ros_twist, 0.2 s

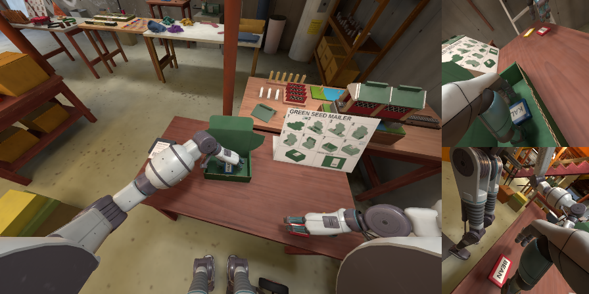R 208 -332 86, 10 -1 -99, 10 100 0, 104, tips 21 -4 153, 30 120 155, 6 121 155. L 510 -44 23, 10 0 -99, 3 100 0, 76, tips 21 -12 153, 30 -113 154, 5 -104 155. Base. Head 0 54. Camera 122 0 744, 59 0 -81, 0 -100 0

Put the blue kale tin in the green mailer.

right_twist: {linear: {x: 0.000, y: -0.005, z: -0.037}, angular: {x: 0.00, y: 0.00, z: -0.11}}
right_gripper: {position: 0.104}
right_thumb: {thumb_x: 0.000, thumb_y: 0.000, thumb_z: 0.000}
right_index: {index_x: 0.000, index_y: 0.000, index_z: 0.000}
right_middle: {middle_x: 0.000, middle_y: 0.000, middle_z: 0.000}
left_twist: {linear: {x: 0.001, y: -0.001, z: 0.047}, angular: {x: 0.00, y: 0.00, z: 0.00}}
left_gripper: {position: 0.067}
left_thumb: {thumb_x: 0.001, thumb_y: -0.018, thumb_z: 0.000}
left_index: {index_x: -0.006, index_y: 0.042, index_z: 0.000}
left_middle: {middle_x: 0.000, middle_y: 0.018, middle_z: -0.003}
cmd_vel: {linear: {x: 0.000, y: 0.000}, angular: {z: 0.00}}
head: {pan: 0.00, tilt: 0.00}
